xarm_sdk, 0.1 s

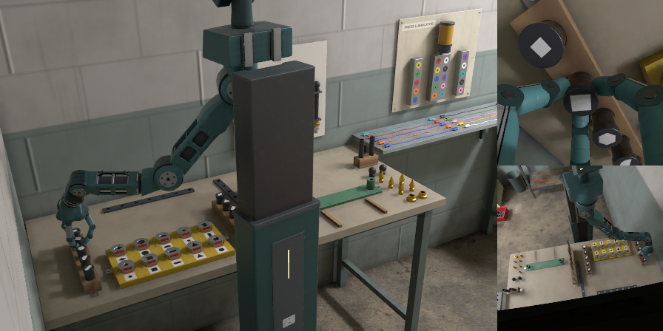R 348 468 63, 0 0 -100, -92 -39 0, 24, tips 0 -20 152, 19 11 152, -16 9 152. Base. Camera -1204 762 990, 77 -48 -42, -54 -84 -3
arm.set_servo_cartesian([348.0, 468.2, 63.4, 179.9, 0.0, -66.8])
arm.set_gripper_position(137)
arm.move_thumb(0.0, -20.5, 151.6)
arm.move_index(18.9, 10.9, 151.6)
arm.move_middle(-15.8, 9.1, 151.6)
base.move(0.0, 0.0, 0.0)

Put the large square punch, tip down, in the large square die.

arm.set_servo_cartesian([348.1, 468.0, 78.0, 180.0, 0.1, -66.8])
arm.set_gripper_position(52)
arm.move_thumb(0.0, -3.9, 143.6)
arm.move_index(-2.0, -1.0, 139.6)
arm.move_middle(5.0, -2.7, 138.8)
